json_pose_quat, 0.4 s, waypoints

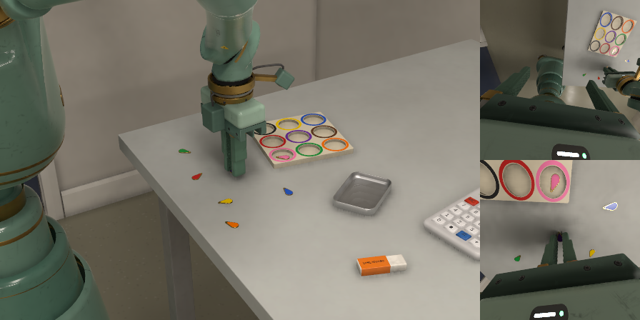R 386 -246 16, 0 -1 -100, 27 -96 1, 11. L 412 -2 256, 0 0 -100, 0 -100 0, 110. Camera 91 -1241 654, 25 82 -52, 95 -31 -3
{"right": {"position": [0.386, -0.246, 0.016], "rotation": [0.004, 0.991, 0.135, -0.002], "gripper": 0.011}, "left": {"position": [0.412, -0.002, 0.256], "rotation": [0.000, -1.000, 0.000, 0.000], "gripper": 0.110}}

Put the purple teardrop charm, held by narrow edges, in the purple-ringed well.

{"right": {"position": [0.424, -0.227, 0.046], "rotation": [-0.005, 0.986, 0.160, 0.037], "gripper": 0.009}}
